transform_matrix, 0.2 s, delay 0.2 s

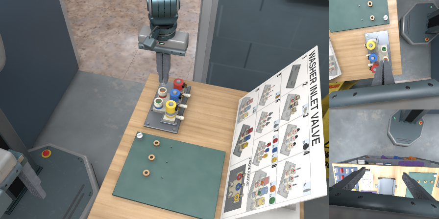R 474 -277 239, 0 0 -100, 0 100 0, 128. L 535 275 109, 0 0 -100, -99 -11 0, 3. Camera 777 -346 776, -23 59 -78, 93 36 0
right matrix: -1.000 0.001 -0.001 0.474 0.001 1.000 0.000 -0.277 0.001 0.000 -1.000 0.239; gripper: 0.128
left matrix: 0.114 -0.993 0.004 0.535 -0.993 -0.114 0.003 0.275 -0.002 -0.005 -1.000 0.109; gripper: 0.003

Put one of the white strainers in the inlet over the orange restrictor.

right matrix: -1.000 0.000 -0.002 0.476 0.000 1.000 0.001 -0.277 0.002 0.001 -1.000 0.238
left matrix: 0.105 -0.994 0.000 0.530 -0.994 -0.105 -0.002 0.281 0.002 0.000 -1.000 0.079; gripper: 0.000
